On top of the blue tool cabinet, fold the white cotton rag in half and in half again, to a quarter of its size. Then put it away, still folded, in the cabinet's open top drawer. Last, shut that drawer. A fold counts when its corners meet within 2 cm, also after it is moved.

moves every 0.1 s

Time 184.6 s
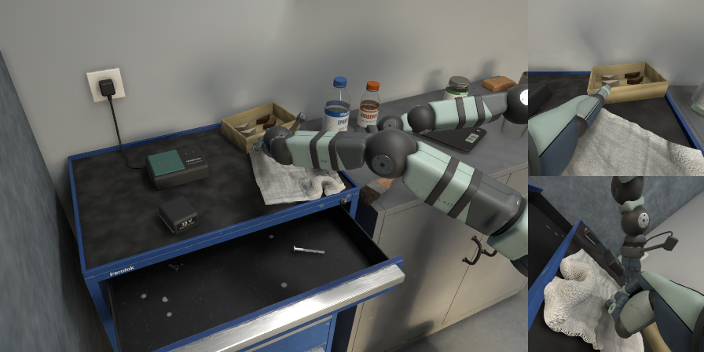C538 R533661468456590502410456504000t518537568i515539604m505536562r492534556e646612461 L508661488550572548577489437023t546413563i522382584m503373588r485378581e555606404

hold
hold
hold
L502500498
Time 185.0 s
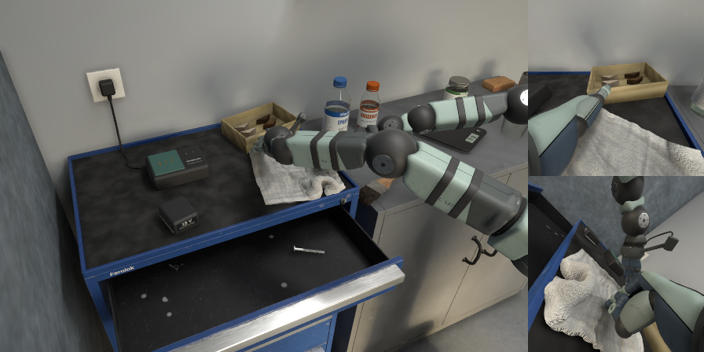C538 R533662468456590502410456504000t518537568i515539604m505536562r492534556e646612461 L508661488550572548577489437023t546413563i522382584m503373588r485378581e555606404

L503499497
hold
hold
hold
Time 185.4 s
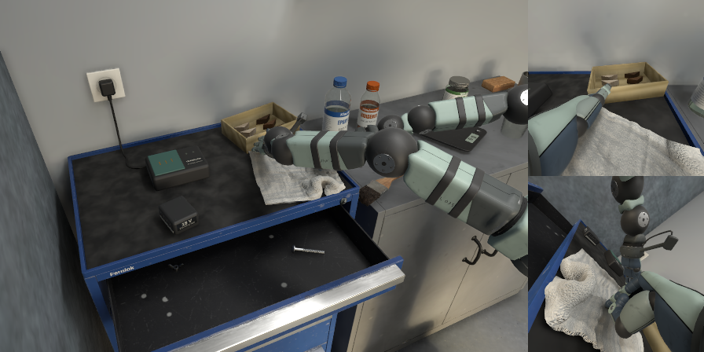C538 R533661468456590502410456504000t518537568i515539604m505536562r492534556e646612461 L508661487550572548577489437024t546413563i522381584m503373588r485378581e555605404

R501506500
R500512501
R500513501
R501512500 Li500500499
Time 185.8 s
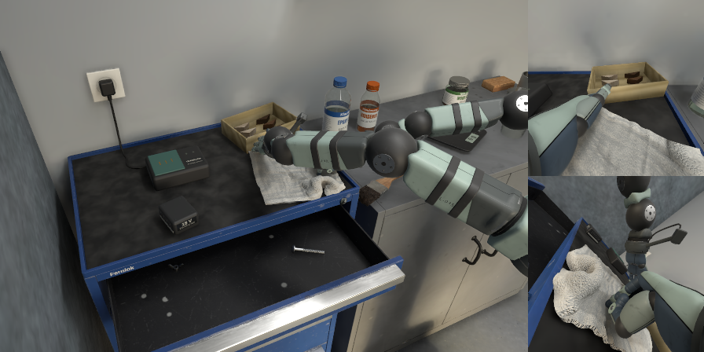C538 R532666468456590502410456504000t518537568i515539604m505536562r492534556e645615461 L508661487550572548577489437024t546413563i522381584m503372588r485378581e555605404

R502509499
R504507498500500499500
R506508497500500498500 Li501497496
R507508495500500497500
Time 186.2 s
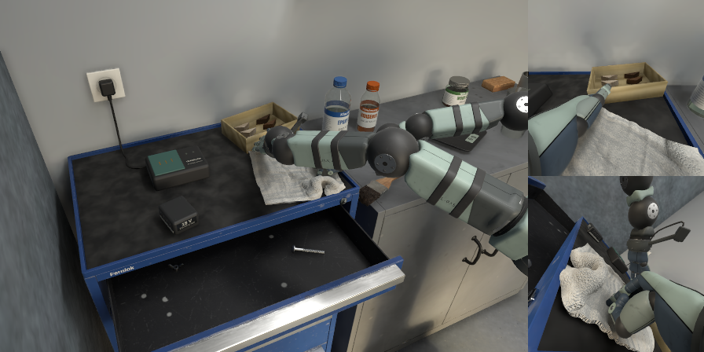C538 R533667468456590503410456504000t518537568i514542605m505536562r492534556e645616461 L509660487549572548577490437023t546413563i522383586m503372588r485378581e555605404

R508507494500500496500
R510507492499500495500
R511507491499500494500i501494498e503498502
R512507491500499494500i501493498
